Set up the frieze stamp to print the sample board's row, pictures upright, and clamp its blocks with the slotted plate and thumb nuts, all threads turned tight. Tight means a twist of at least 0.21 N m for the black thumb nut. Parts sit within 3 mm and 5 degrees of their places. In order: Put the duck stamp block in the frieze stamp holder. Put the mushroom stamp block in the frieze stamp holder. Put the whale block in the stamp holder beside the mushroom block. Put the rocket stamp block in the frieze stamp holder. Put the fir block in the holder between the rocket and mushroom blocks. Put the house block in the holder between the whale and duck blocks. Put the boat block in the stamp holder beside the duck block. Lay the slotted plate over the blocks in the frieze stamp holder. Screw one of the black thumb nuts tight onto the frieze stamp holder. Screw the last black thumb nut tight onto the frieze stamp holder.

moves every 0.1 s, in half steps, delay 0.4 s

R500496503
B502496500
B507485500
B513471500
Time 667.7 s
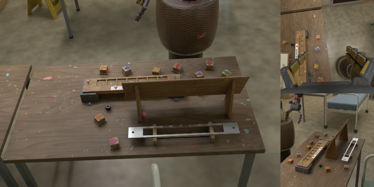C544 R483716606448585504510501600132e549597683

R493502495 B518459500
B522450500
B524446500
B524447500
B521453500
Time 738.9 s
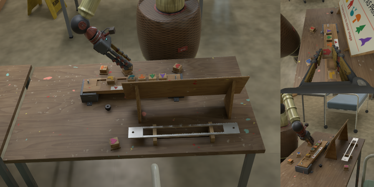C544 R465749553564577499498500400035e479633619

R504520505
R501506504
hold
hold
hold
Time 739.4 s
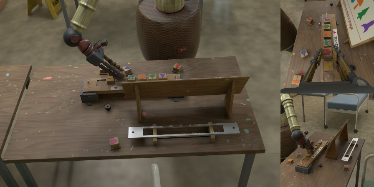C544 R458762551564577500500500400035e470645612

hold
R503496503
R504496505
hold
R503496503
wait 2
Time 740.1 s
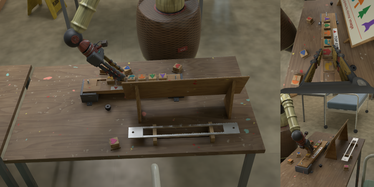C544 R458763551564577500500500400035e470645612

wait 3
R502502499
R499506496
R500508497
R500506500
R503504503
R503502503
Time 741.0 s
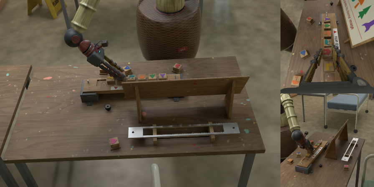C544 R458763551564577500500500400035e470645612

R503504503
R503504503
R503502503
hold
hold
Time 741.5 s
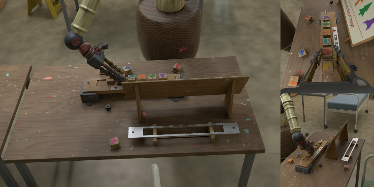C544 R458766550564577500500500400035e469647611

R500502503
R500504503
R500504503
R500502503
hold
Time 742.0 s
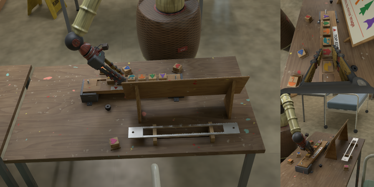C544 R458767550564577500500500400035e469647611

hold
R503498503
R503498503498500501513
hold
R503496503500500500500
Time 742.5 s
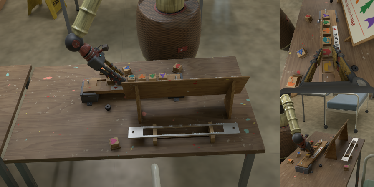C544 R458768550564577500500500400035e469648611

hold
hold
R500496503
hold
hold
hold
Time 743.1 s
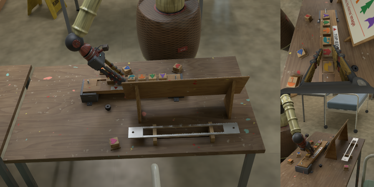C544 R458768550564577500500500400039e469648611

hold
R503474503
R504450507500506500505
R509436526500530500500
R516442549500554500510
R520460570500572500500
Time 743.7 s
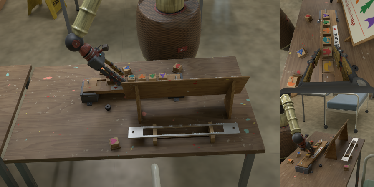C544 R458768550564577500500500400048e469648611

R524482580500578500500
R526502583500582500500
R525510578500582500500
R521528567500572497500
R513548549502556499500
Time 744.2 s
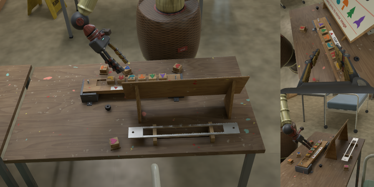C544 R461756560558577474459500409058e477632627

R506558529502534499500
R502550511501514502500
R501532504
Re473496478
R503498503500500500500
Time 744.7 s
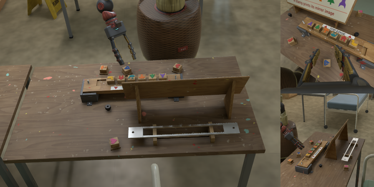C544 R466764577532577444413500450058e491623648

hold
hold
hold
hold
hold
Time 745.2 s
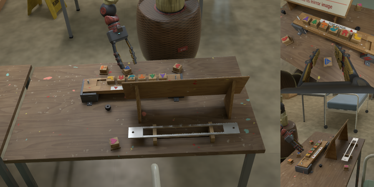C544 R466770578530577444412500453058e488625646

R492510518
R483524536
R481536540e460522500
R486540530500500500484e461526494
R493538517e468524491
R499532508e479522491
R501514504e490510495
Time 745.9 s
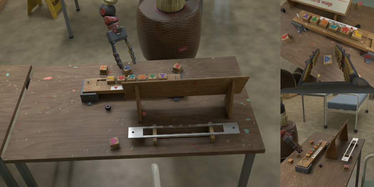C544 R465772581530577444412500453058e486627647

Re497504497
hold
R501496502500500500478
hold
hold
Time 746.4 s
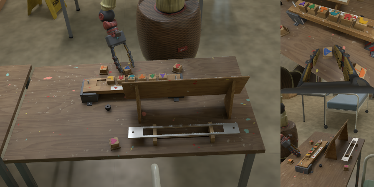C544 R463782585530577444412500453050e479633645

hold
hold
hold
hold
hold
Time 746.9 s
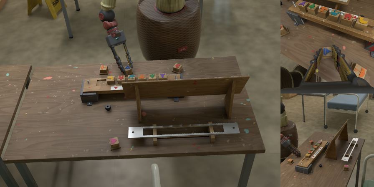C544 R463781585530577444412500453035e479633645

R500472503
R496446498500498500500
R482420479500482500500
R468412459499462498500
R441420435499446498500
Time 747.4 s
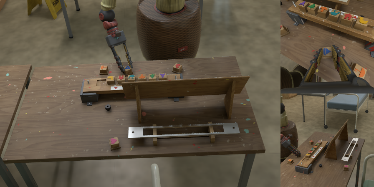C544 R463781585530577444412500453035e479633645

R429434421499436498500
R427442415500430500500
R430444418500430500500
R436454426498432501500
R441468435497436500500
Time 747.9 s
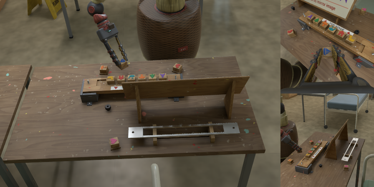C544 R456763577542577452425500434035e478625642

R450492445497444500500
R466532463497456500500
R484560482499472498500
R497560497499486498500
R500538503
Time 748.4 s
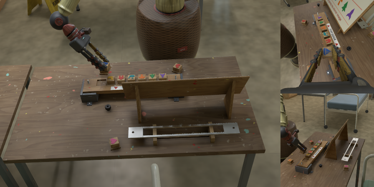C544 R438752556562577486477501403035e462638621

R501516504
R503502503
hold
hold
hold
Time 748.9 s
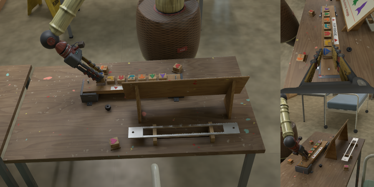C544 R433763551565576501500501400035e455654610

hold
hold
R500502500
R500506497
R500508497
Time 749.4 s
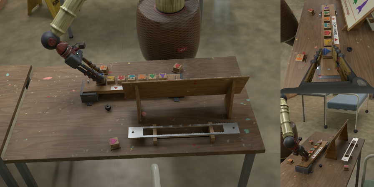C544 R433764551564577500500500400035e455654610

R502506499
R503504503
R503502503
R503504503
R503506503
hold
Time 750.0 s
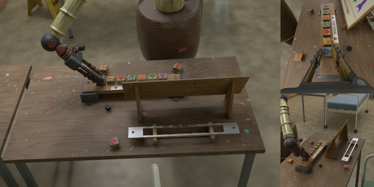C544 R432766550564577500500500400035e454656609

hold
hold
R503500503
R503504503
R503504503
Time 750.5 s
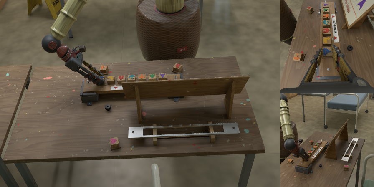C544 R433768550564577500500500400035e454657609

R503506503
hold
hold
R503502503
R503498503500500500513
hold
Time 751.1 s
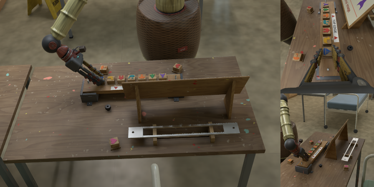C544 R433768550564577500500500400035e454658609

hold
hold
hold
hold
hold
hold
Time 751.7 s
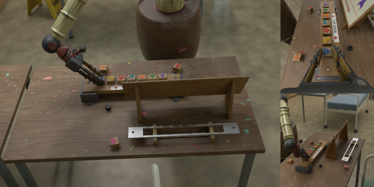C544 R433768550564577500500500400039e454658609

R500472503
R500446503
R500410503498494504503
R503388503500488506506
R501370502499482508500
R503368500501478510511
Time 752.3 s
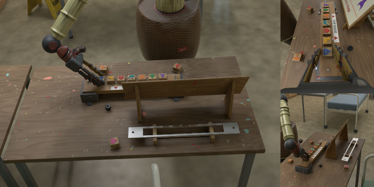C544 R433767550564577500500500400048e454657609

R516372488499472511500
R536382474498466513505
R566410451496462514500
R587442433495460515508
R598470424495462515500
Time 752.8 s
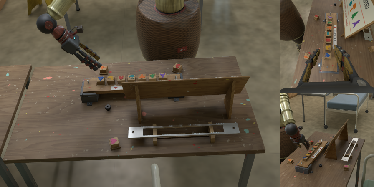C544 R433739550559580507511500401059e462641612

R601482421493464514508
R601486424492464512500
R601486424490464513507
R602486423488464513500
R604486421486462512500
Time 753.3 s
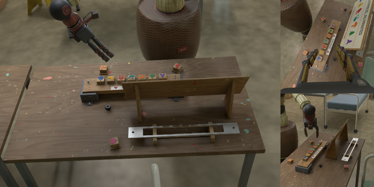C544 R453719533541589522546500411071e482631603

R601488421488462510500
R600488420487464509500
R601488421485464507500
R601488421484464509500
R604486421482464507500
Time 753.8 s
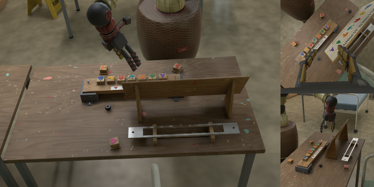C544 R476717514524594524571501429080e496631594

R604488421484466506500
R601496421485466505500
R595514423484464503500
R578552438483464502500
R557588459483466502500
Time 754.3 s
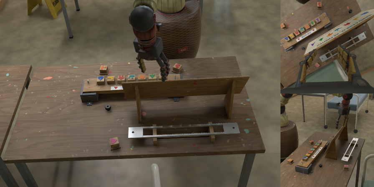C544 R503714492508598518590501456080e512637584

R528612484484472500500
R509614498487478500500
R498606504492486499500
R498590504494492500500
R498568504
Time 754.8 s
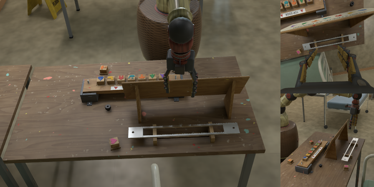C544 R525724473501600507599500487080e524648575

R498544504497498500500
R498518504
R500502506
hold
hold
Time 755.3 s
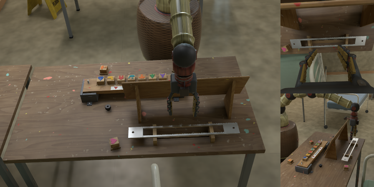C544 R526750472500600501600500499080e525653574

hold
hold
hold
hold
hold
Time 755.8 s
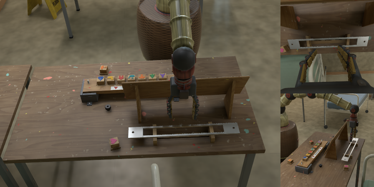C544 R526753472500600500600500500080e525654574

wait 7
R502506506500472500500
R502518506500444500500
R504526507500426500500
R504526507500418500500
R505528509499414498500
R505530509499414498500
R502528509500414500500
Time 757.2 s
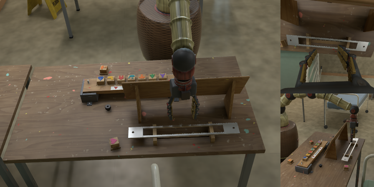C544 R526755473500600500598500519080e525655574

R504528507498414501500
R504530507497414500500
R504532507499420498500
R502538506500442500500
R501542504500468500486
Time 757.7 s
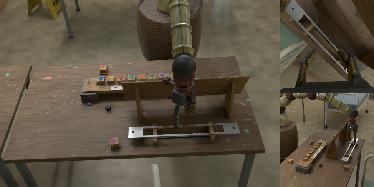C544 R527763474500600501557499582080e526657573

R503536503500486500500
R501526504500496500466
R501512504
Re503536503
hold
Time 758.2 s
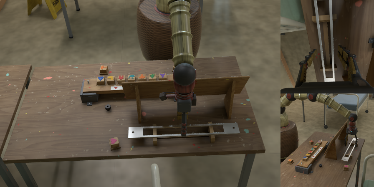C544 R528774475500600500502500600080e526662572

hold
Re502524499
hold
hold
hold
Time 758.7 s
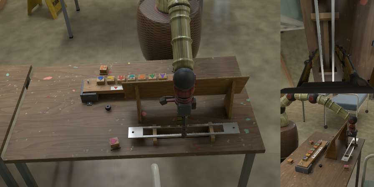C544 R528778475500600500500500600058e526665572

hold
R503472503
R503446503
R501414502
R501400504
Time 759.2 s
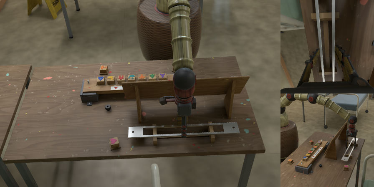C544 R528778475500600500500500600057e526666572

R500394503
R500394503
R501396502
R501396502
R503396503
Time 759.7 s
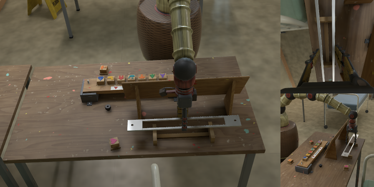C544 R528764475500600500500500600057e526657575

R500396506
R492398515
R481404530
R466424550
R454446569
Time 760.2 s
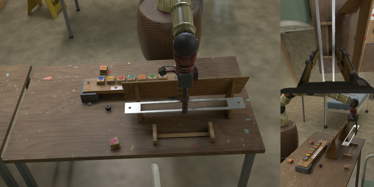C544 R528737475500600500500500600057e526646579

R444472580
R443488581
R443498581
R443500581
R443500584
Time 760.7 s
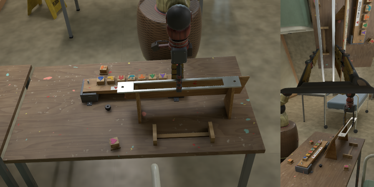C544 R521717484500600500500500600057e523632589

R443498584
R443496584
R441498582
R441498582
R443500581
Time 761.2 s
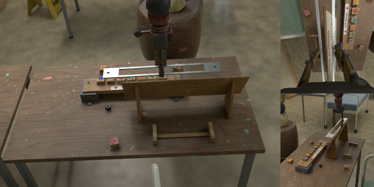C544 R506717505500600500500500600057e517619606

R444498582
R443500584
R444506582
R446518578
R452538567
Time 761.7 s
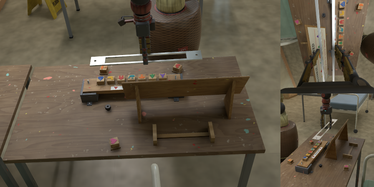C544 R490718526500600500500500600057e513611622

R462560554
R478582535
R490590519
R497594508
R501594504
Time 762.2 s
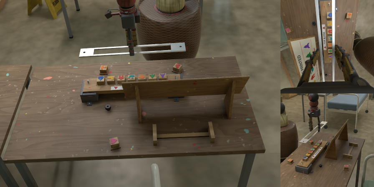C544 R476722546500600500500500600057e510608634

R503586503
R503578503
R501560504
R501542504
R501518502
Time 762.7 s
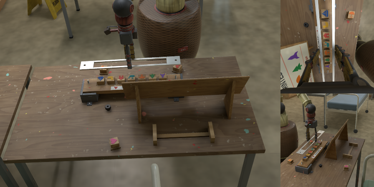C544 R472747550500600501500499600057e506615627

Re508526512
Re510522515
hold
hold
hold
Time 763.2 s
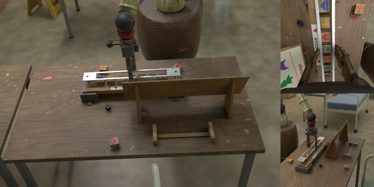C544 R472762551500600501500499600057e503621620

hold
hold
hold
hold
hold
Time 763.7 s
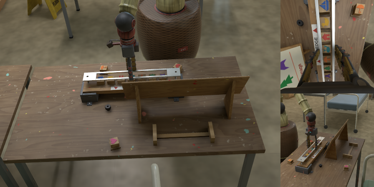C544 R472762550500600500500500600057e503623622

hold
R500498500
R499502498
R500506500
R501506502
R503506503
R501506502
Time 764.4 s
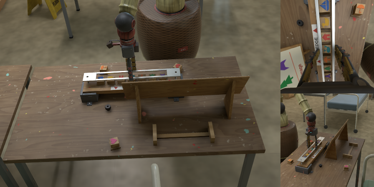C544 R472763550500600501500499600057e503623622

R500506503
R500506503
R500506503
R503504503
R503500503
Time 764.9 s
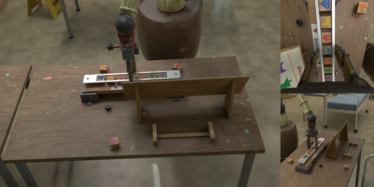C544 R472765550500600500500500600057e503624620

hold
hold
R500500503
R500506503
R501510502
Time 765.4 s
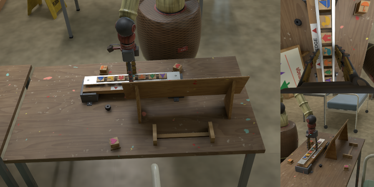C544 R472768550500600500500500600057e502626619

R501508502
R501504502
R500502503
R501500504
R503500503
hold
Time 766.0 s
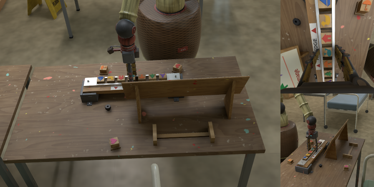C544 R472770550500600501500499600057e502627618

hold
hold
R500500503500500500513
R500498503
hold
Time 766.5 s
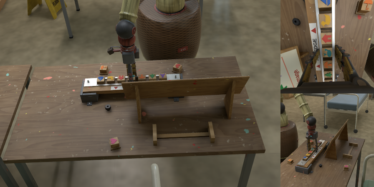C544 R472771550500600500500500600057e501627618

hold
hold
hold
hold
hold
R503472503
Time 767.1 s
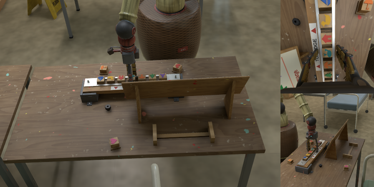C544 R472771550500600500500500600070e501627618

R505446503500502500496
R527420498500512500500
R557416496500524500492
R594444490500534500500
R621484488500540500492
R633510486502542499500
R634514485502544499492
